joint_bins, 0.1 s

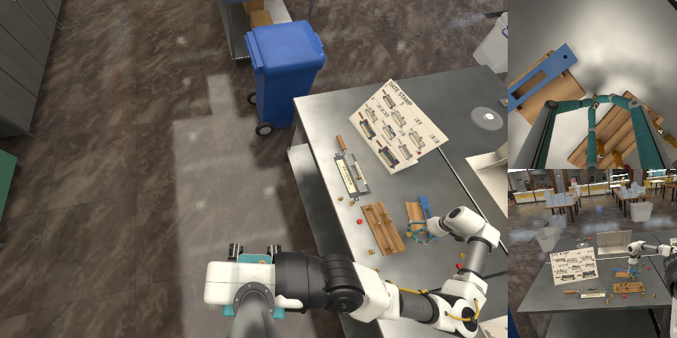R joints -36 64 39 64 -109 81 26, 242 -763 887, 0 0 -100, -40 92 0, 8, tips 0 -4 198, 12 6 199, -13 6 199. Torso joints 493. Base. Camera 33 -12 1996, 42 2 -91, 4 -100 -1

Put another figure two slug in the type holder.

128 128 128 128 128 128 128 0 128 128 128 128 128 128 128 128 128 128 128 128 128
